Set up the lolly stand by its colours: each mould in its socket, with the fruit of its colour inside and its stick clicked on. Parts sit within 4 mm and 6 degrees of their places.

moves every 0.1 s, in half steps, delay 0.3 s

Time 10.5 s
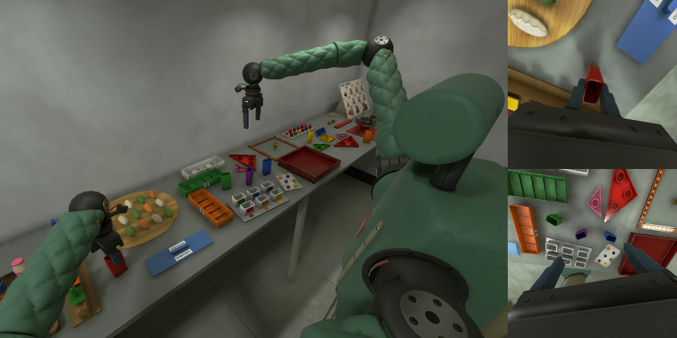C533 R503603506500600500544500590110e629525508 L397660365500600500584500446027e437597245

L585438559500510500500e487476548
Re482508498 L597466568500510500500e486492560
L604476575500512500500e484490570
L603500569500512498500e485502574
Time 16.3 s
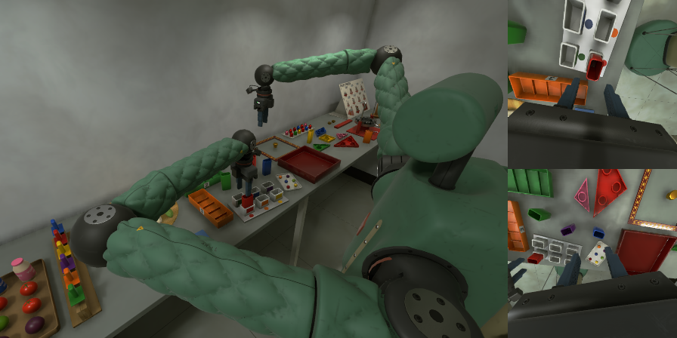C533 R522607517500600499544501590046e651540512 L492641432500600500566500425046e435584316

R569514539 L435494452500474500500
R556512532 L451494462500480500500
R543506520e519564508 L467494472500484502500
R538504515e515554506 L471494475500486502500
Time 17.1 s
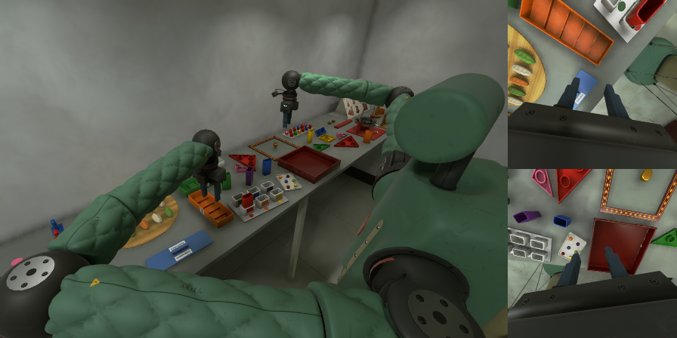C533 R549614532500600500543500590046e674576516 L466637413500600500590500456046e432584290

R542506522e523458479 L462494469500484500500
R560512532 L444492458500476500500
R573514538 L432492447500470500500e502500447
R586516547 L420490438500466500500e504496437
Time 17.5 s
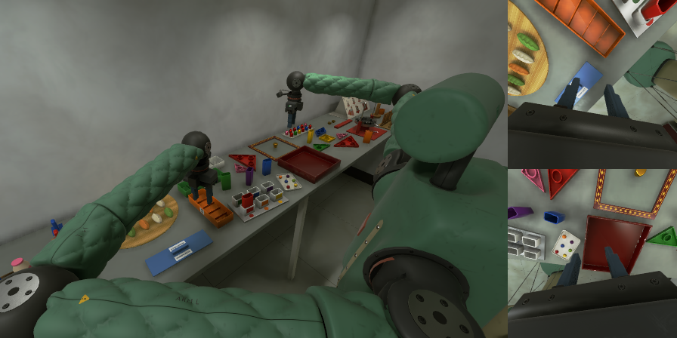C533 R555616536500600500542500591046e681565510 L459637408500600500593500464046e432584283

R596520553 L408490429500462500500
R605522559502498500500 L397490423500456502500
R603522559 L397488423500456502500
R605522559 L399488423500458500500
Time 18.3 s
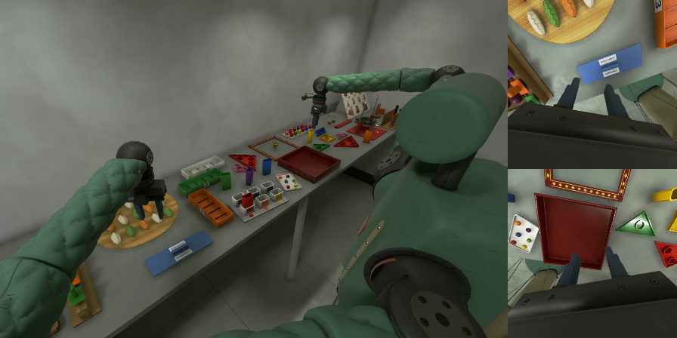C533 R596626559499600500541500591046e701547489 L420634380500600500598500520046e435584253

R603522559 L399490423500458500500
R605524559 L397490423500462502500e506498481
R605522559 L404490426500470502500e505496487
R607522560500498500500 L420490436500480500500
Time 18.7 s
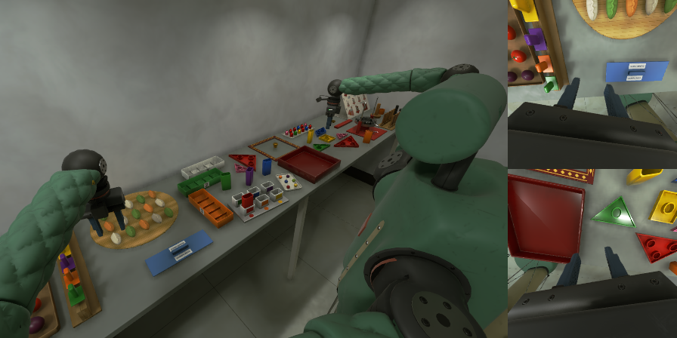C533 R619632572500600500540500591046e707546484 L397632363500600500586500550046e438584243

R607522560 L441492453500490500500
R607524560 L467494474
R605524559502498499500 L490498489500500502500
R607524560
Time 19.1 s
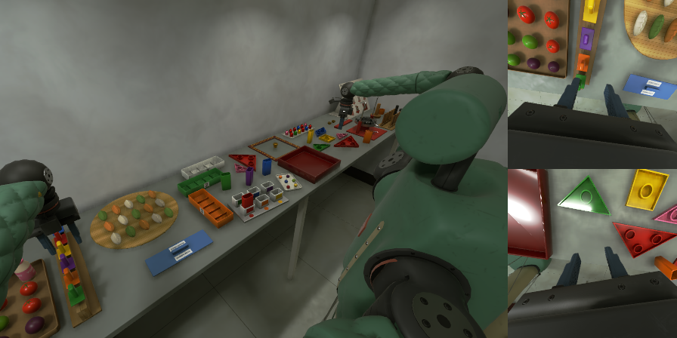C533 R639637584499600499540501592046e709548483 L379630351501600500575499566046e439584239

R607522560 L500498498
R603522559
R605522559
R603522559
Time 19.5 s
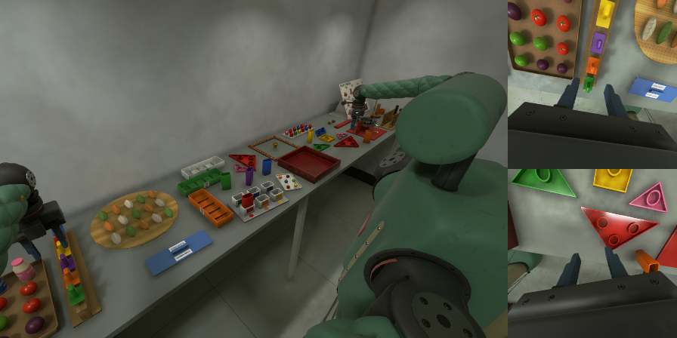C533 R665644599499600500539501592046e710555485 L375630347500600500574500567046e440584239

R603522559e472544541
R583518548
R558510532
R533504516
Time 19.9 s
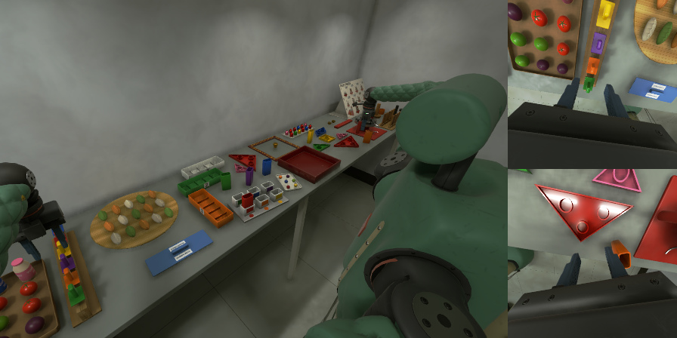C533 R688649612499600500539501592046e707564491 L375630347500600500574500567046e439584239

R511498505
hold
hold
R500496498500498500500
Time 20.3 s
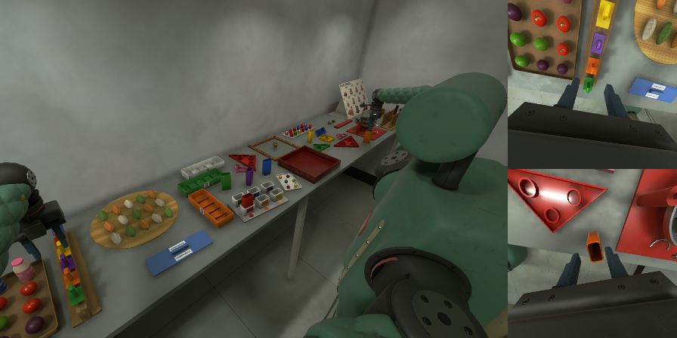C533 R699652618500600500539500592046e705568495 L375630348500600500574500567046e440584239

hold
R500504498
R504526499
R506544499500498500500
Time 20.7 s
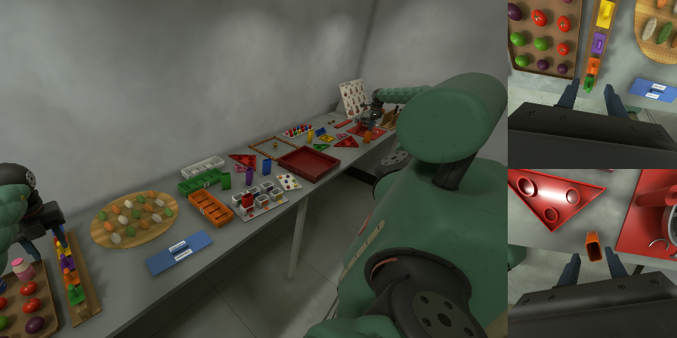C533 R699652618500600500538500593046e705568495 L375630347500600500574500567046e439584239

R504544499
R500530498
R501512496
hold
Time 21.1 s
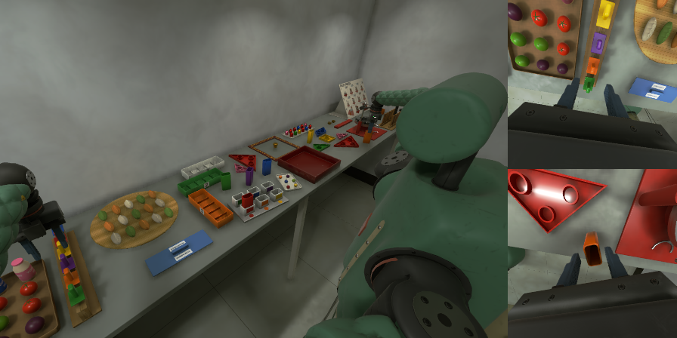C533 R700659619500600500537500593046e704571497 L375630348500600500574500567046e439584239

hold
hold
hold
hold
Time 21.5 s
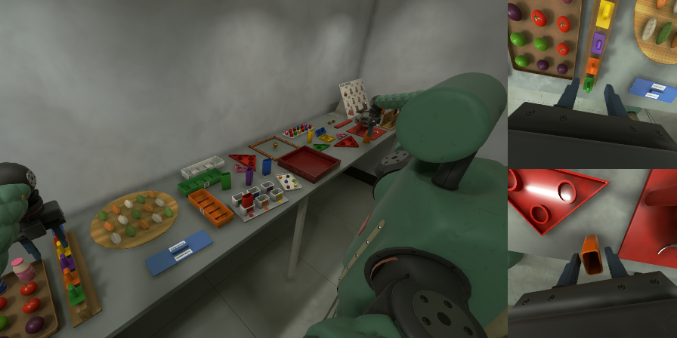C533 R700662618500600500537500593046e704572497 L375630347500600500574500567046e440584239

R501494496
hold
R503494497
hold
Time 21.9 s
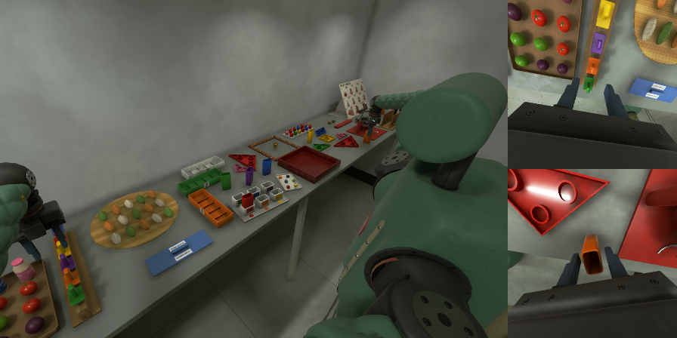C533 R700662619500600500537500593046e704572497 L375630348500600500574500567046e439584239

hold
R500496498500500500476
hold
hold
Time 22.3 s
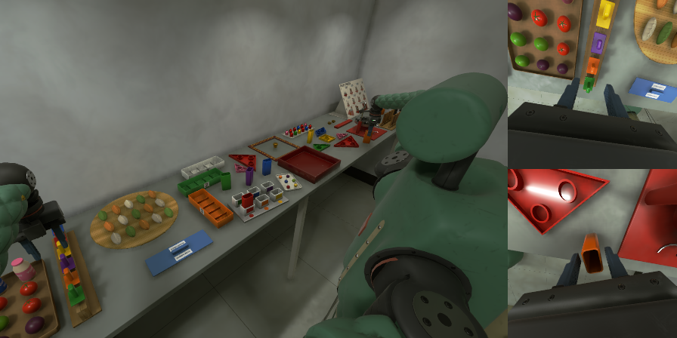C533 R700662618500600500537500593046e704572497 L375630348500600500574500567046e440584239

R501496496
hold
R501480496
R499456494
R491426486502498500500
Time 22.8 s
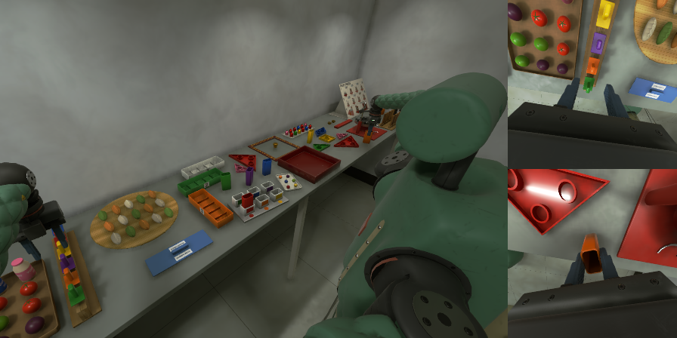C533 R700662618500600500537500593027e704572497 L375630348500600500574500567046e440584239

R477402474500496500500
R459400456500494500500e515446469
R440418439500490502500
R426438428500488502500
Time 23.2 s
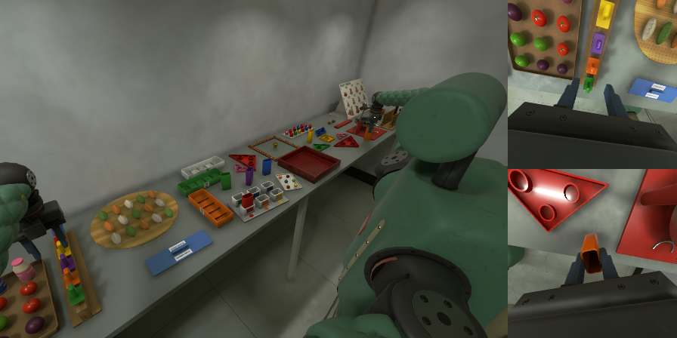C533 R699654617500600500536500593027e706568494 L375630348500600500574500567046e440584239

R416460419500486502500 L502496499
R411480416500486502500
R411494414498484501500e511468472
R408502411498484501500
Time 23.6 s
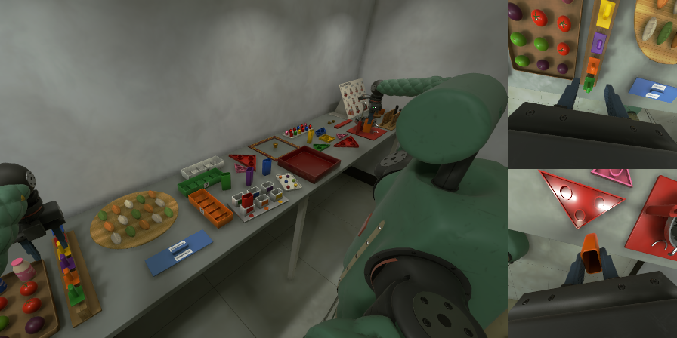C533 R685635603500600501529499596027e713553481 L375630347500600500574500567046e440584239

R409504413500484502500
R411504414500484502500
R410506411500484502500
R410506411500486500500
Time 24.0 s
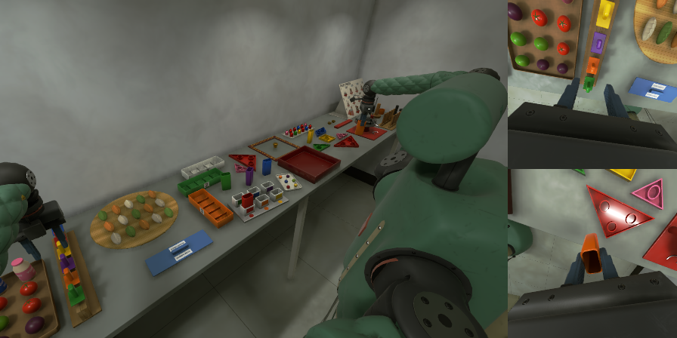C533 R665634586500600500518500598027e717546473 L375630347500600500574500567046e439584239

R409506413498486500500
R407506413498484501500
R413506414500484502500
R410504411500484502500
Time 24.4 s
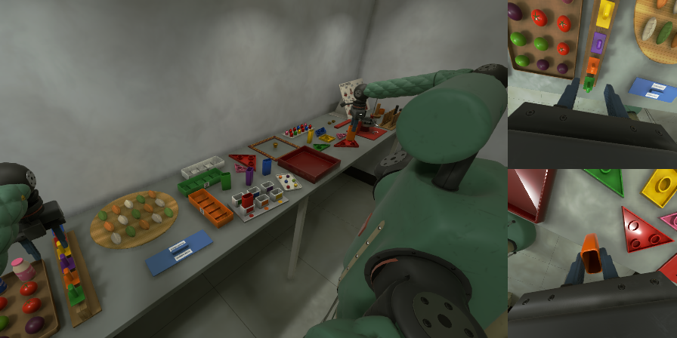C533 R648636570500600501508499600027e718543470 L375630347500600500574500567046e439584239

R410504411498484501500
R409504413500484502500
R410506411500484500500
R410506411500486500500
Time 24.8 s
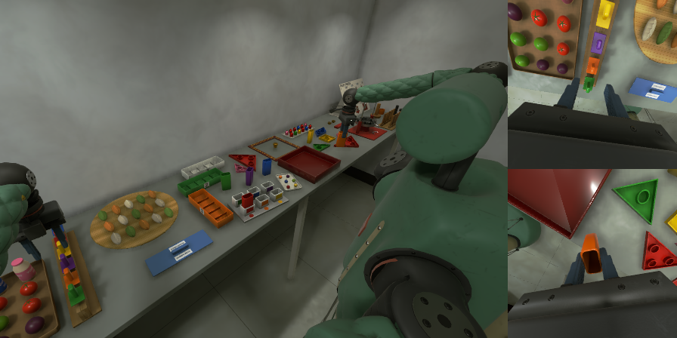C533 R625637549500600500495500600027e716541471 L375630347500600500574500567046e439584239

R411504414500486502500
R411504414498484501500
R410504411498484500500
R411504414500486500500
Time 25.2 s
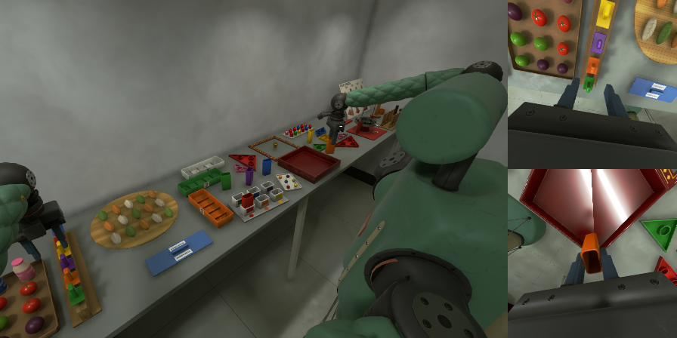C533 R608639533500600501485499599027e713542475 L375630347500600500574500567046e439584239

R409504413500484502500
R413504414500484502500
R413504414500486502500
R415504417500486500500
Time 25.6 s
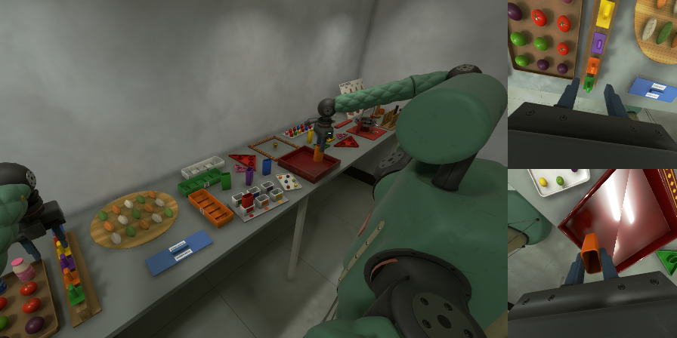C533 R585641512500600501472500596027e703550490 L375630347500600500574500567046e439584239

R421504424500486500500
R430504430500488502500
R439502437500488502500
R445500444500490500500
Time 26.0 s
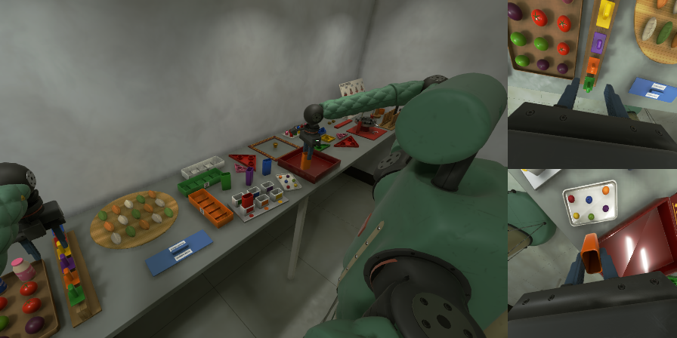C533 R566642495500600501461500592027e688567506 L375630347500600500574500567046e439584239

R447502447500492500500
R445504444500490500500e394656543
R444502442500490500500e379642534
R442502441500490500500e373624524
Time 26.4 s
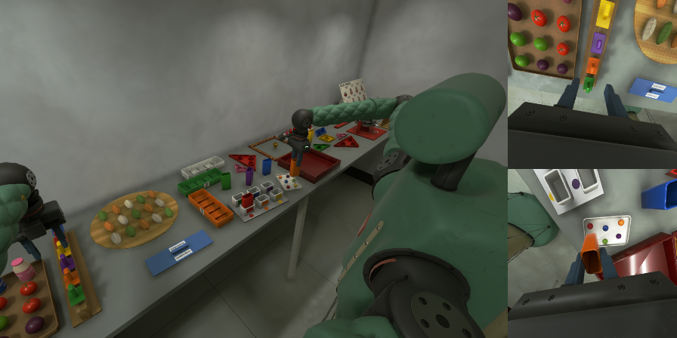C533 R552643482500600500454500589027e671594519 L375630347500600500574500567046e440584239

R435502436500490500500
R429502432500490500500
R425506425500490500500
R420504420500492500500
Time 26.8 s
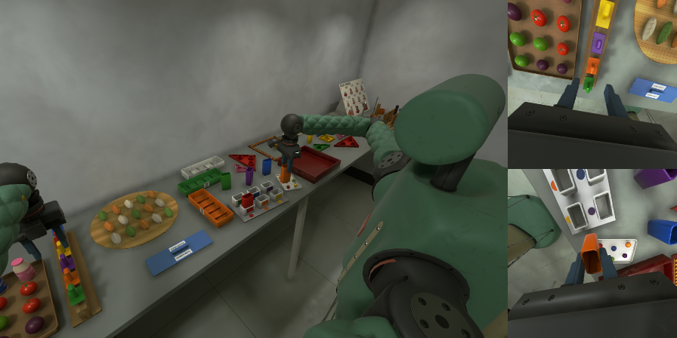C533 R541645472500600500448500586027e653615524 L375630348500600500574500567046e440584239

R430502428e360556482
R447502447e404516490
R470500468e446496496
R491498486e476498498
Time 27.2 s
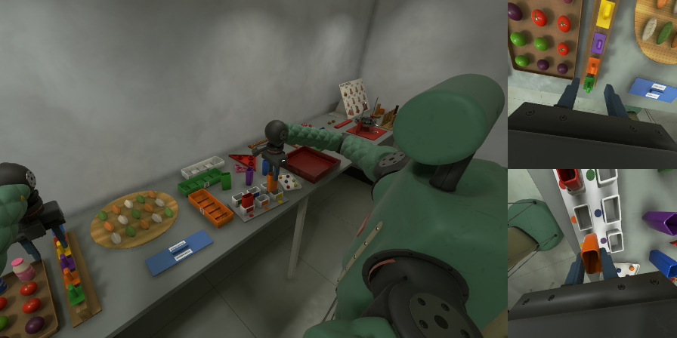C533 R522646454500600500442500582027e614638522 L375630347500600500574500567046e440584239

R502496499500498502500
R504498501
R502498500500500500500
R500510500e498500500
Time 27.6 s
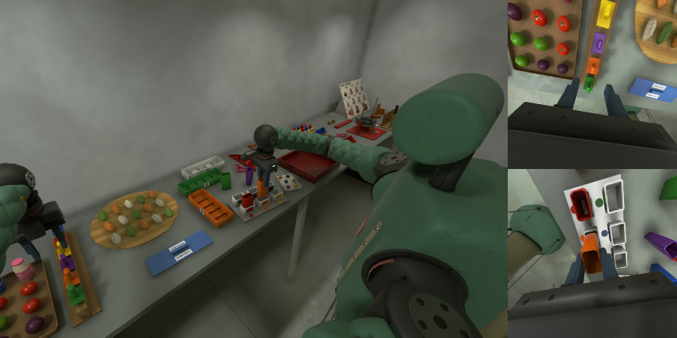C533 R516646449500600500442500582027e607637522 L375630347500600500574500567046e440583238

R500528502e511488505
R501540502498498500500e519480506
R501542502e517478506
R502540500500500500500e511486505
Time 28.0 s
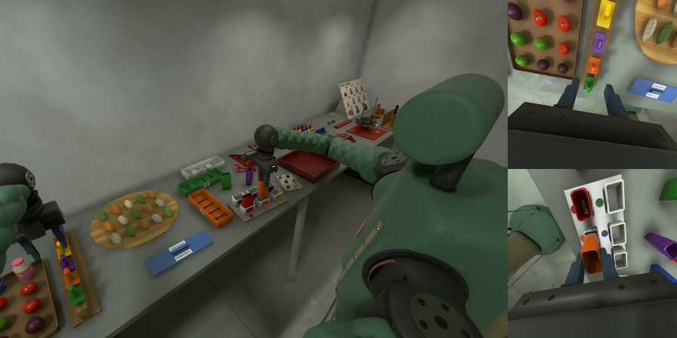C533 R516648449500600500442500581027e609635523 L375630347500600500574500567046e440584238

R502532499
R502518499
hold
R502500500
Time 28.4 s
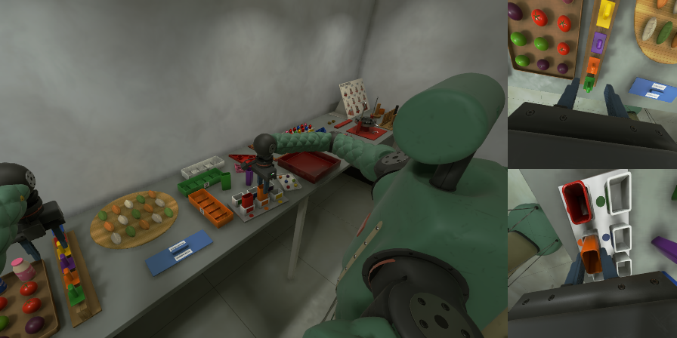C533 R516658449501600500441500581027e613632524 L375630347500600500574500567046e440583238

hold
hold
R502498499
hold
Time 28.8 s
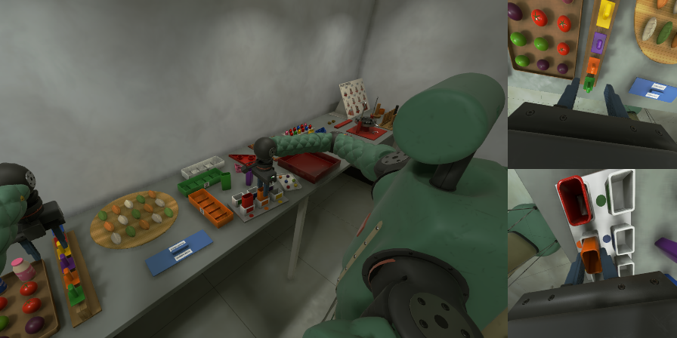C533 R516659449500600500441500581027e613632524 L375630347500600500574500567046e440583238

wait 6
R502498499500500500519
hold
hold
hold
hold
hold
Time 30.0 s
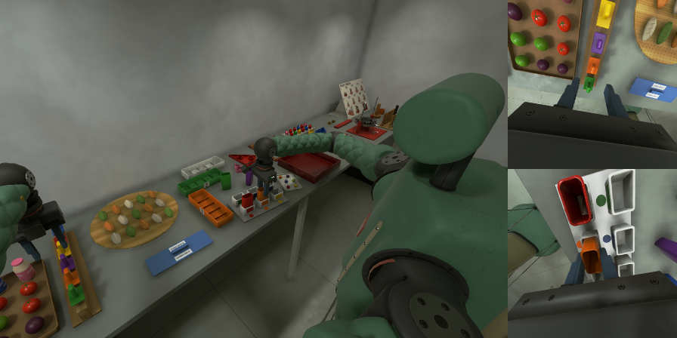C533 R516659449500600500441500581041e613632524 L375630347500600500574500567046e440583238

R500490500
R502464500e485482503
R503438505e487452511
R505424522e499446512
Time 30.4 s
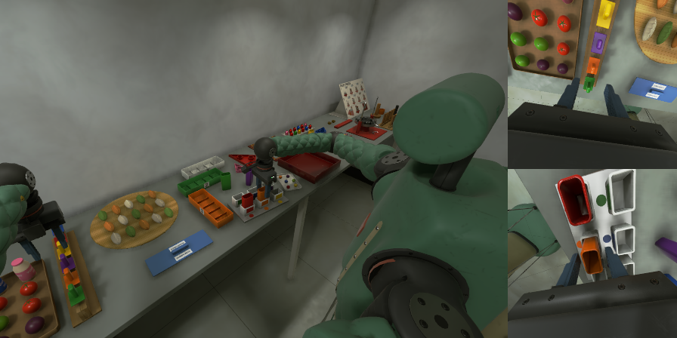C533 R516659449500600500441500581046e613632524 L375630347500600500574500567046e440583238

R506428546500502500500
R510460580500504500500
R512498606500504500500
R515514622500504500500
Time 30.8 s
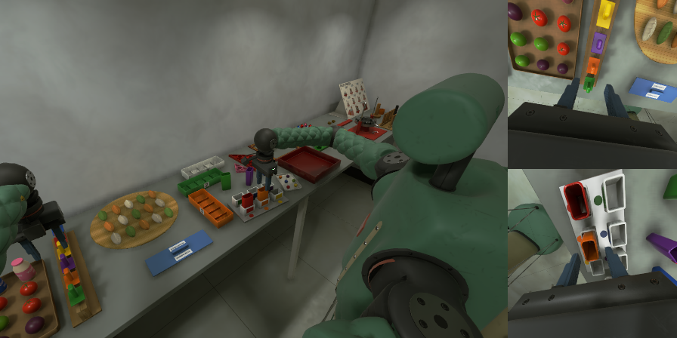C533 R517647453500600500441500581046e615621527 L375630347500600500574500567046e440583238

R516518627500504500500
R514518626
R514516624502504500500
R512516624
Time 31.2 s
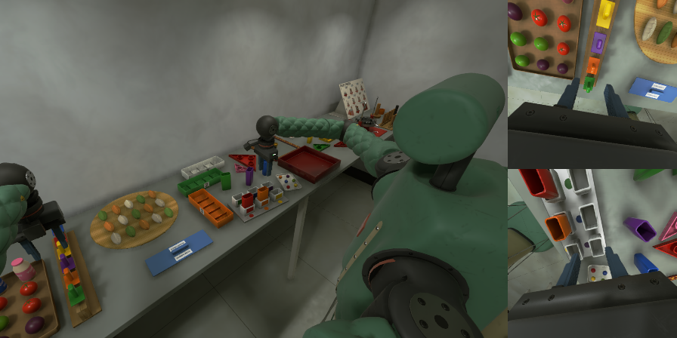C533 R519646476500600500444501583046e634615527 L375630347500600500574500567046e440583238

R513514614502504500500
R512510591
R506506561
R502502527
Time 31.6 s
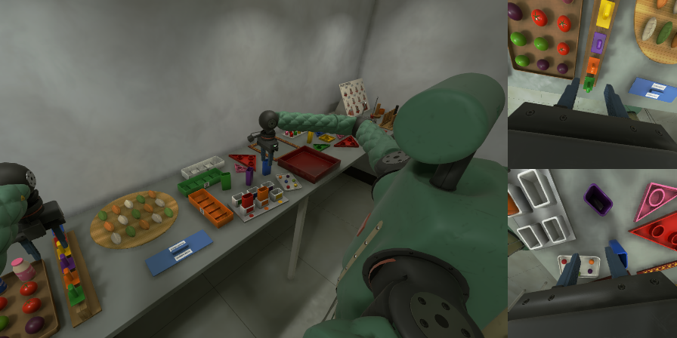C533 R522650500500600499446501584046e645612526 L375630347500600500574500567046e440583238

hold
R501496496
hold
R501502496
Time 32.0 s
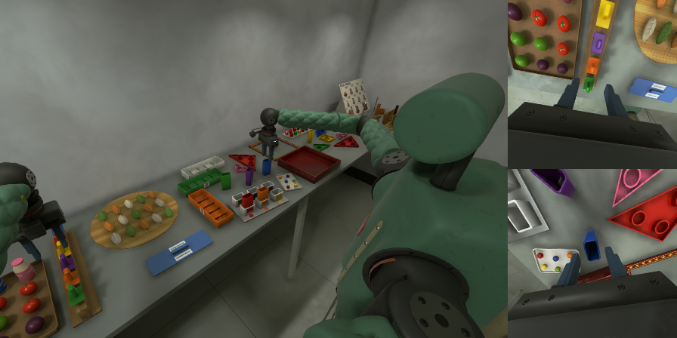C533 R524652515500600500447500585046e649610525 L375630347500600500574500567046e440584238

R501524496e489506502
R503544497
R502544499
R500532498
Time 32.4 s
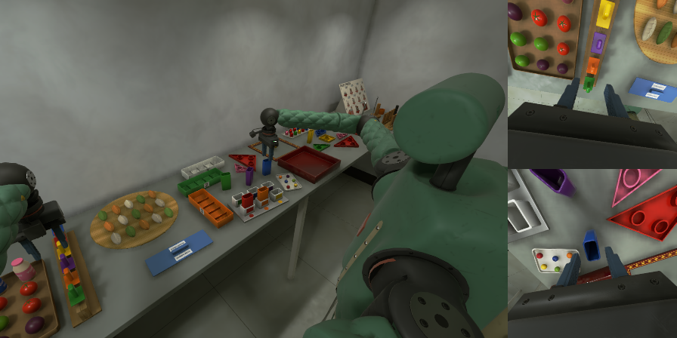C533 R524653515500600500447500585046e649610525 L375630347500600500574500567046e440584238

R500514498
hold
hold
R501496496500500500476
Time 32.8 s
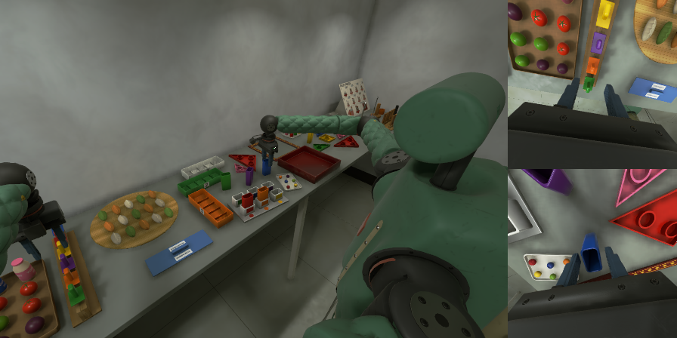C533 R524662515500600500447500585046e650611525 L375630348500600500574500567046e440583238

hold
hold
hold
hold
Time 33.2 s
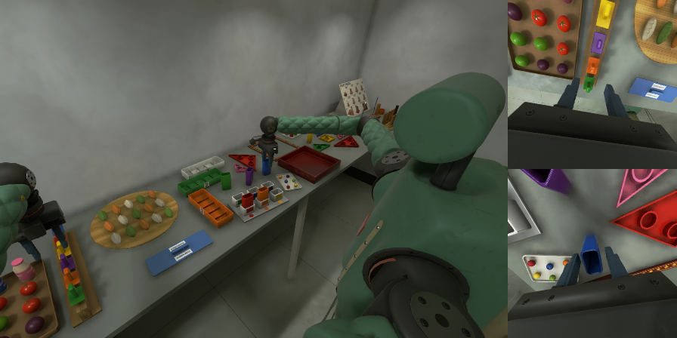C533 R524662515500600500447500585046e650611525 L375630347500600500574500567046e440583238

hold
R500496498500500500494
R500482498
R501458496
R495434476
R486418447500498500500
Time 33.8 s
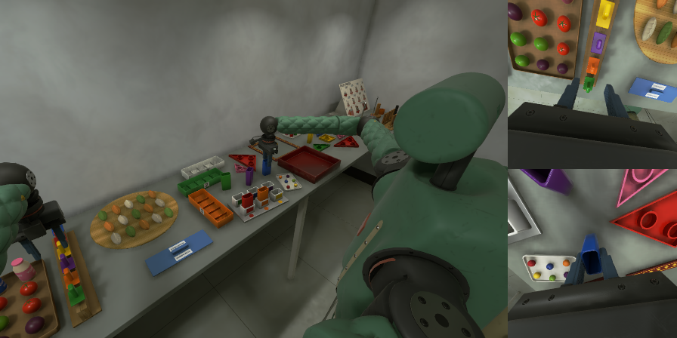C533 R524662515500600500447500585028e650611525 L375630347500600500574500567046e440583238

R474426416500496500500
R468454392500496500500
R464484381500496500500e412530508
R463500376500496500500e405536505
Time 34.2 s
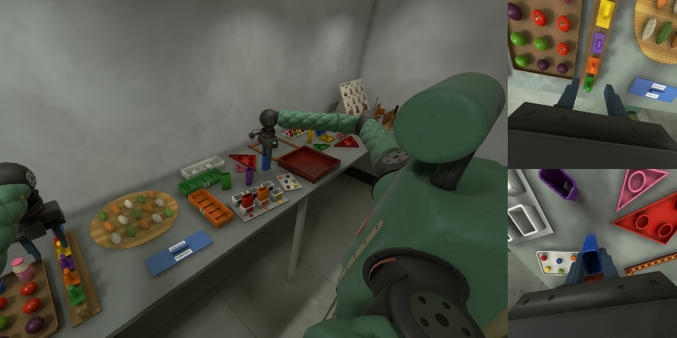C533 R521648508500600500446500584028e643611526 L375630347500600500574500567046e440583238

R464506379500496500500e400542499
R466508381498496500500e397544495
R472506401e409536493
R480504426500498500500
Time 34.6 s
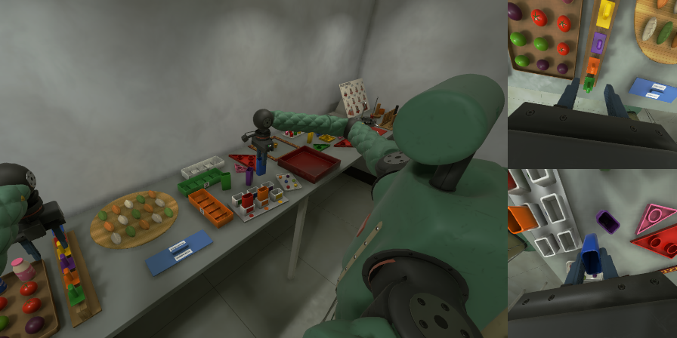C533 R513646482500600500443500582028e625618527 L375630347500600500574500567046e440583239

R490502457
hold
hold
R502496500
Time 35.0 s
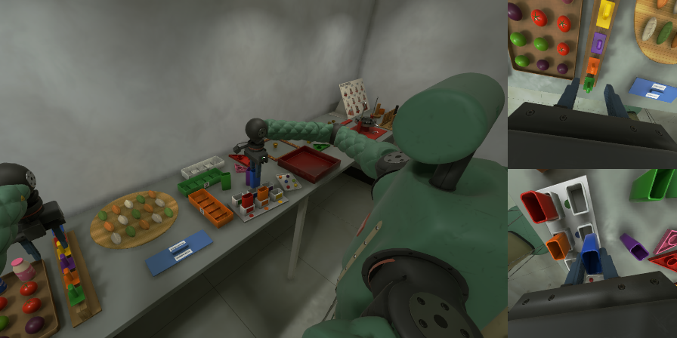C533 R507647464501600500442500581028e611623526 L375630347500600500574500567046e440583238

hold
hold
hold
R502498500
